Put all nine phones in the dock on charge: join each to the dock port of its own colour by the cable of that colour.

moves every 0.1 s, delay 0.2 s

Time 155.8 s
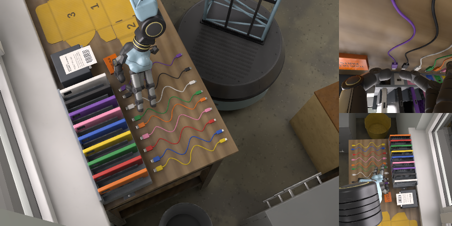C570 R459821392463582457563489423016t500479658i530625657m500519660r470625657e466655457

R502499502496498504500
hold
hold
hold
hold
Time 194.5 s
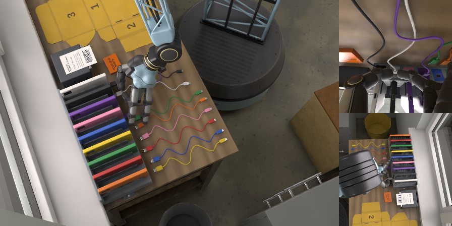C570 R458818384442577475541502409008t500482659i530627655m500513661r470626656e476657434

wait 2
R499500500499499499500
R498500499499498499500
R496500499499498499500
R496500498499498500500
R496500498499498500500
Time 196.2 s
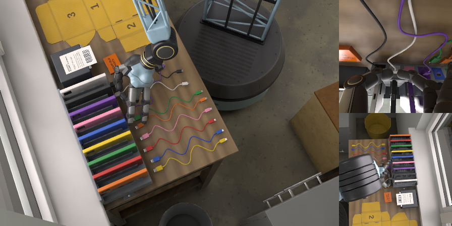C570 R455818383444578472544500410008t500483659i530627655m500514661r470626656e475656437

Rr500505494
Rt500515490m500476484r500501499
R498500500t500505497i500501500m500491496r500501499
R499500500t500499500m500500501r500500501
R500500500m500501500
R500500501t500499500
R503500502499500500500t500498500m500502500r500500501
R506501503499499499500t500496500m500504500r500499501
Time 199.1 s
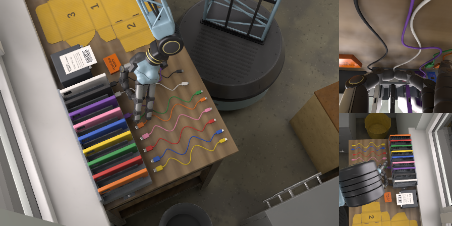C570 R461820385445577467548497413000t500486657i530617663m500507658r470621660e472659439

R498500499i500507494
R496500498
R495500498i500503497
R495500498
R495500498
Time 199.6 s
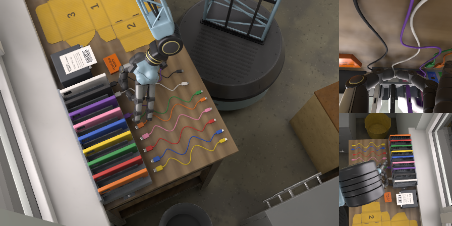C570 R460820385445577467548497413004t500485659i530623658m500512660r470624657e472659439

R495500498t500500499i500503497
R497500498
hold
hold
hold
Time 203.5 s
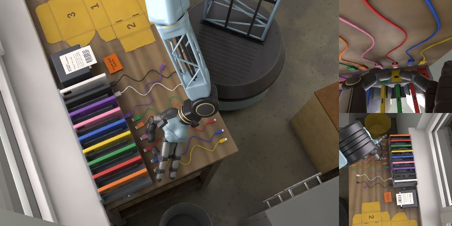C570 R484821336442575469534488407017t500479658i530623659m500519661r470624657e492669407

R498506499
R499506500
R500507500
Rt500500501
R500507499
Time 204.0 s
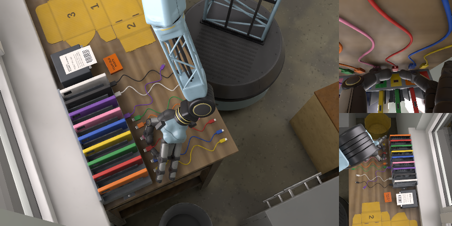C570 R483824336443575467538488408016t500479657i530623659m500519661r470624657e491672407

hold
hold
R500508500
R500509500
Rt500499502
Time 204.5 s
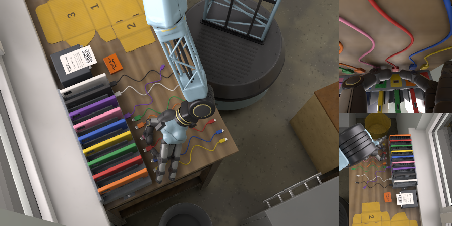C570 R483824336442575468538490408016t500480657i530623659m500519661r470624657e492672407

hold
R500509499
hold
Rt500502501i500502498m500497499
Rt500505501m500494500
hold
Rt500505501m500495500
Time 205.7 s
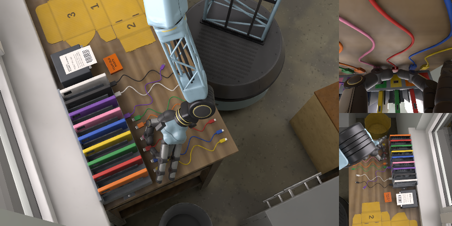C570 R483824335442575468538490408008t500482657i530622660m500514661r470624657e492672406

Ri500492506r500492506
Rt500518489i500491507m500469477r500492506
Ri500491506r500492506
Rr500492505
Ri500492506r500492505
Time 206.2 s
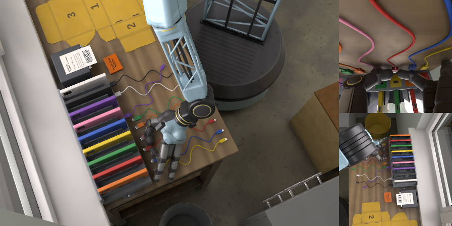C570 R483824335443575468538489408008t500483657i530617663m500514661r470614666e492672407

Ri500492505r500492505
Ri500507495r500509494
Ri500511491r500517488
Ri500514488
Rt500518489r500513489
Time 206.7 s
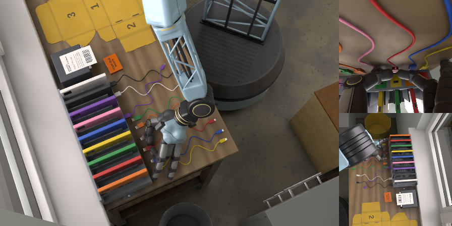C570 R483824335443575467538489408008t500483657i530618663m500514661r470610669e491672407

Ri500503497
Ri500499501
hold
hold
hold
hold
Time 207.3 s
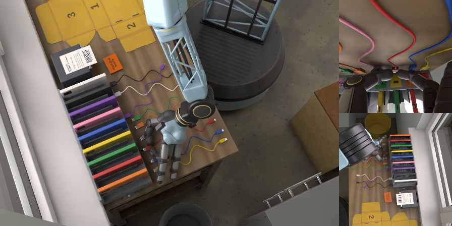C570 R483824335443575468538490408008t500483657i530626656m500514661r470626655e492672406

R502498499499500499500
R505488496501500500500e503490502
R510480485502499501500
R516479475505499502500
R518487466507498502500
R517495464507498501500e522506480
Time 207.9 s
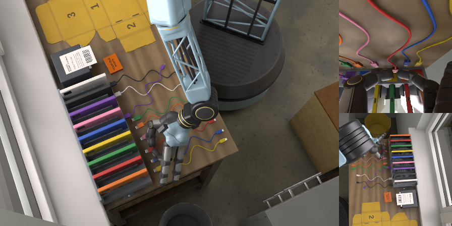C570 R486819332443576470539493408008t500483657i530626656m500514661r470627655e494669406

R512501469504499501500e514512484
R508503475502499501500
R504505483
R500504489500500500500
R497503496
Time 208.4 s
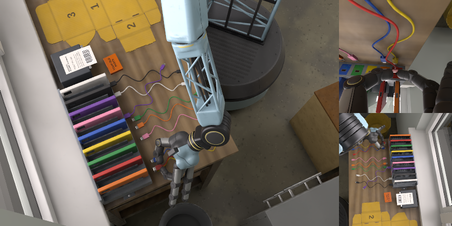C570 R492818316441577475541502409008t500483658i530626656m500514661r470627655e504671397

R497501498
hold
hold
hold
hold
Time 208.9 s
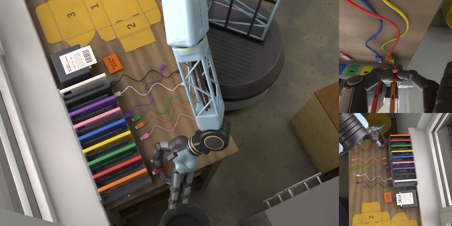C570 R492819314442577475541502409008t500483658i530626656m500514661r470627655e505673396

hold
R498499500
R497497499
R497497499499499500500
R498499499
R499501500500500500500
hold
R500500500
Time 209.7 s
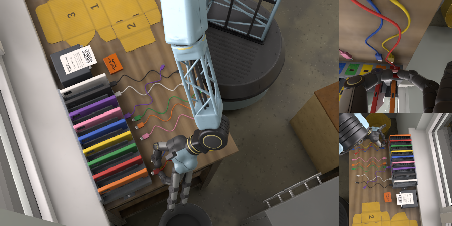C570 R491818314442577474542501409008t500483658i530626656m500514661r470627655e504672397

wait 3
R500500500
R499501499
R498501499
R498501499
R497500499
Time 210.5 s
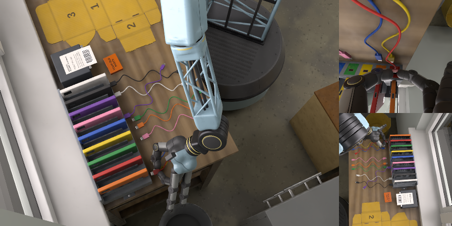C570 R490818314442577475542502409008t500483658i530626656m500514661r470627655e505673396

R497501499
R497501499
R497501499
R497500499
R497499498
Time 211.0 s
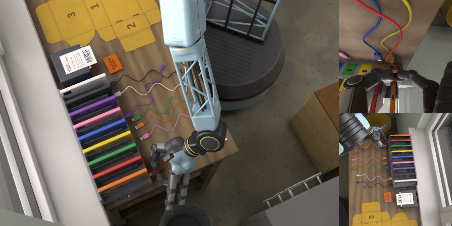C570 R489819313442577475542502409008t500483658i530626656m500514661r470627655e504673396

R496499498
R500500500
hold
hold
hold
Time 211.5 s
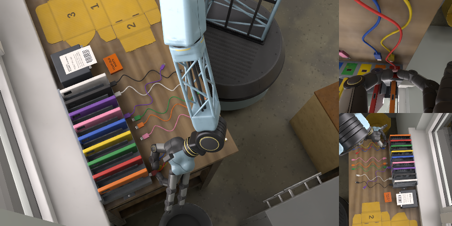C570 R489819313442577475542502409008t500483658i530626656m500514661r470627655e504673396

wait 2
R499499499
R497499499499500499500
R496499498
R495500498
R495500498499500500500
hold
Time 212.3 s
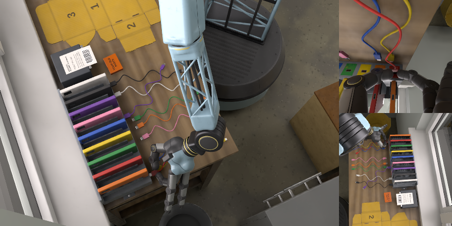C570 R489818313443578474542501409008t500482658i530626656m500514661r470627655e504673397

hold
R496500498
hold
R494500498
R492500497
R491500496
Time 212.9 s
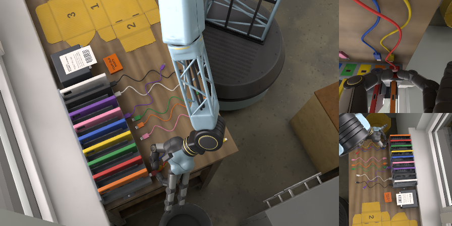C570 R489818313443578474542500409008t500482658i530626656m500514661r470627655e503673397

R491501497
hold
R497500499
hold
hold
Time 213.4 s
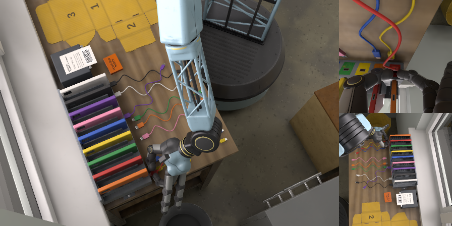C570 R486818312443578474542500409008t500482658i530626656m500513661r470627655e503673397

hold
R500500500t500513492m500479486
Rt500503498m500494497
Rt500499500m500501500
R501500501
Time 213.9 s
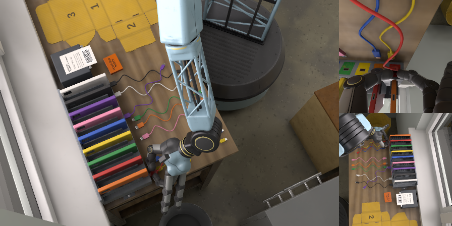C570 R486818312443578474542500409008t500482658i530626656m500513661r470627655e503673397

R504500502499499500500t500499500
R507500503499497500500t500498500m500503500
R511502505498495500500t500496500i500499501m500505500r500499501
R512504506498494500500t500498500
R511505505499495499500m500503499
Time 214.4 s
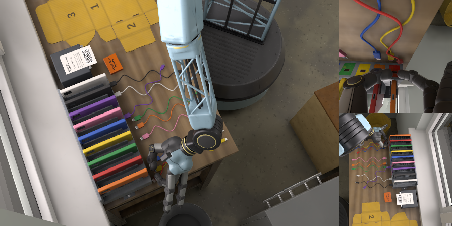C570 R488818313443577471544499410011t500481658i530626656m500515661r470627655e503673398

R507505503499497499500r500499501
hold
hold
hold
Rt500502500m500498500
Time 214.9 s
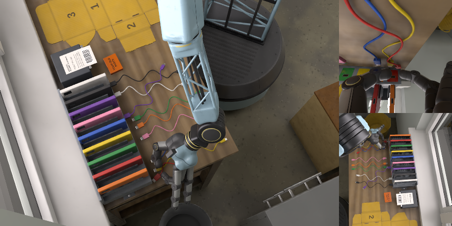C570 R492820314446577466549496413017t500479658i530625657m500519660r470625656e502672398

R501500500t500505500m500495500
Rt500505500
Rt500505500m500495500
Rt500503498i500498501m500494497r500497502
Rt500499500i500499500m500499500r500499500
Rt500500499m500499499
Rt500504498i500497503m500493497r500497503
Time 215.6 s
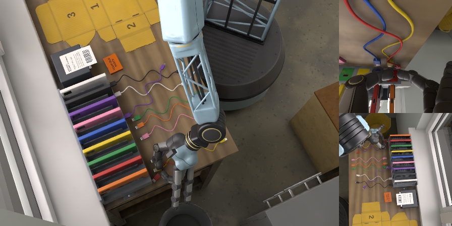C570 R492821314446577466549496413005t500484658i530624657m500513659r470624657e503672398

Rt500501500i500501499m500501501r500501499
Rt500501500i500500501m500499500r500501500
Rt500499501i500502498m500504502r500502498
R498500500
R496500499
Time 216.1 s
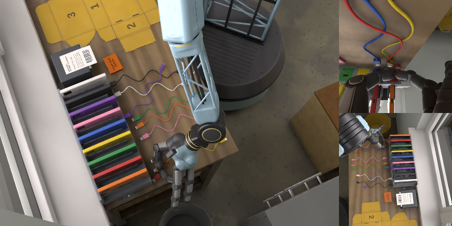C570 R492821314446577466549496413001t500486657i530623658m500510659r470624658e503672398

R495500498m500501501r500504496
R496500498r500505496
R496499498
R496499498r500504496
R495499498r500501499
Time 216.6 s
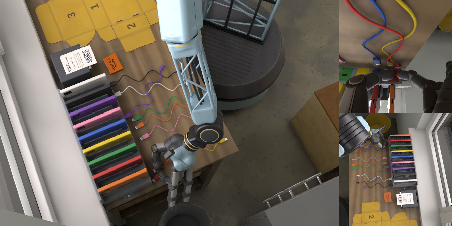C570 R490821314446577466549497413004t500485657i530624657m500512660r470621660e502673398

R496500498
R496500498e496502502
R496500498
hold
hold
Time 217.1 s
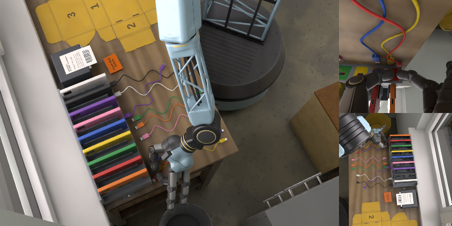C570 R488820313446577466549497413004t500485657i530624657m500512660r470625657e501673398

hold
R500497500t500496500m500504500
R500494500t500494500m500506500
hold
hold
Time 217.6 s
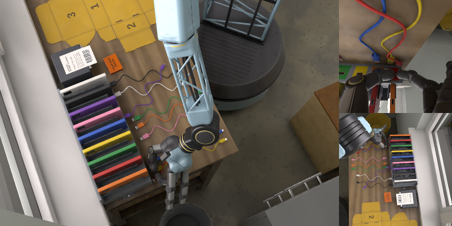C570 R488820312446577466549497413005t500485657i530624657m500513660r470625657e501673399

hold
hold
hold
R502500500501497497500t500499501m500501500
R504501499502493493500
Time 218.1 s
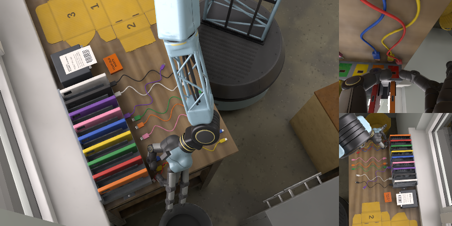C570 R488819312446577466549496413015t500480657i530624657m500518660r470625657e501672399

R504501499502490489500
R504502499503490488500
R503504499502490488500
R503506498501492490500e485502512
R501508500501495494500e489506507
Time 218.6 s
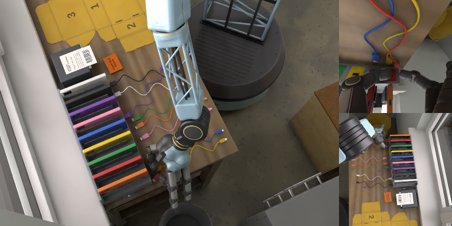C570 R490820312462585463560492420017t500479658i530624657m500519660r470625657e496669404

R501508500
hold
hold
R499500500
hold
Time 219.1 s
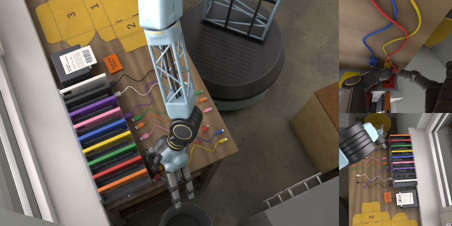C570 R491823311471588462564489424017t500479658i530624657m500519660r470625657e493671406

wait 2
Rt500502500m500498500
Rt500505500m500495500
Rt500505500m500495500
Rt500505500m500495500
Rt500504500m500495500
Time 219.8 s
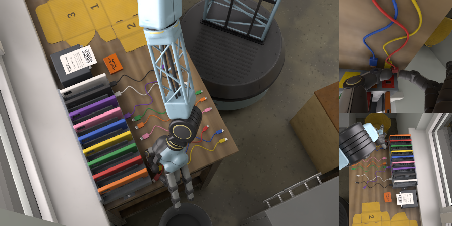C570 R490823311471588462564488424012t500481658i530624657m500516660r470625657e492671406

Rt500499499m500498499
Rt500501498i500497503m500495497r500497502
Rt500503497i500494505m500492495r500493506
Rt500504497i500493506r500493506
Rt500505497i500492506m500492496r500492506
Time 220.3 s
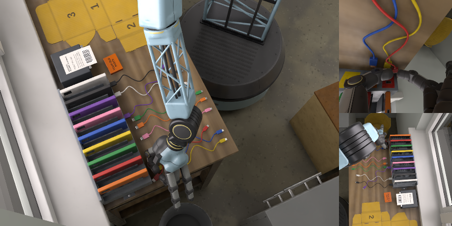C570 R490823311471588462564488424009t500482658i530623658m500514660r470623659e492671406

Rt500505498i500492506m500494497r500492506
Ri500492506m500497499r500492506
Rt500500502i500510492m500501503r500510492
Rt500503502m500499503
Ri500511491
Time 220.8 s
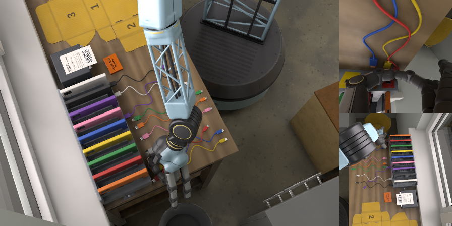C570 R490823311471588462564488424000t500487656i530612667m500507657r470612667e492671406

R500499500t500498501m500505501
R500497500t500494500m500509500r500502498
R500494500t500491500m500511500
R498492499
R497493499m500504500
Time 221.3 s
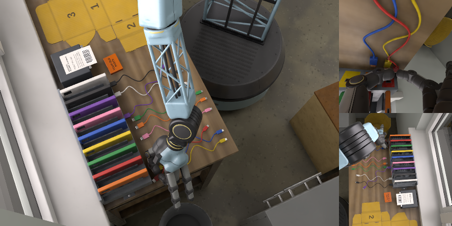C570 R490823311471588462564488424006t500484658i530625657m500514660r470624657e492671406

R497496499
hold
Rt500499500
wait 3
R499501497503503499500
R497502495507506498500
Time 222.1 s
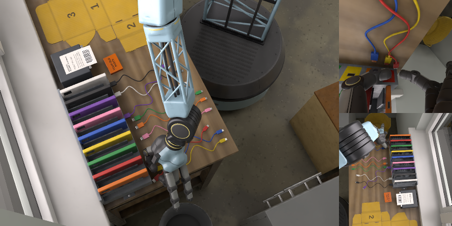C570 R489820311471588462564488424017t500478658i530625657m500519660r470625657e493669407

R497503492510508498500
R497505493511509498500
R498508494509508498500e494525495
R499510496506505498500e488527499
R498510499
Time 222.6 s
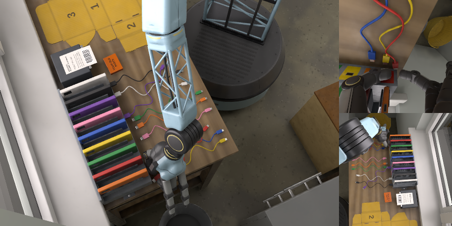C570 R488822309470592476556496417018t500478658i530625657m500519660r470625657e496673403

R499506499
R501504500
R500502500500500500500
hold
hold
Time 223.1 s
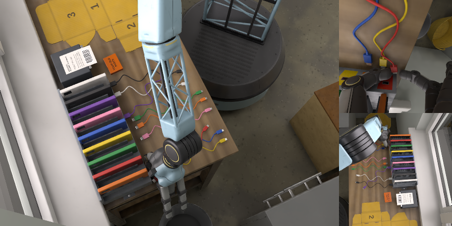C570 R488826308470594482552500414018t500478658i530625657m500519660r470625657e493680402

hold
Rt500504500m500496500
Rt500505500m500495500
Rt500505500m500495500
Rt500499500m500499500
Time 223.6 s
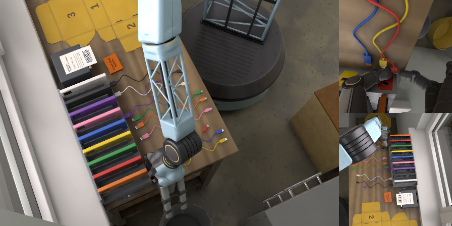C570 R488826308470594482552500414015t500480658i530625657m500518660r470625657e493681402

Rt500501499i500498502m500497498r500498502
Rt500503497i500494505m500493496r500493506
Rt500505497i500493506m500491495r500493506
Rt500504498i500492506m500494497r500492506
Ri500492506m500495498r500492506
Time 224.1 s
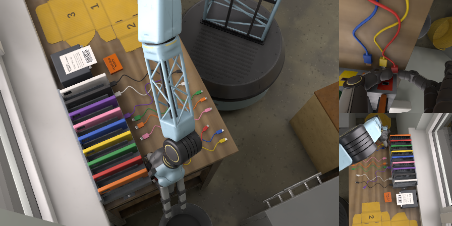C570 R488826308471594482552500414010t500482657i530621660m500514659r470621660e493681402

Rt500504498i500492506m500494498r500492506
Rt500505498i500492505m500493497r500492505
Ri500492505r500492505
Rt500506498i500492505m500492497r500492505
Ri500492505r500492505
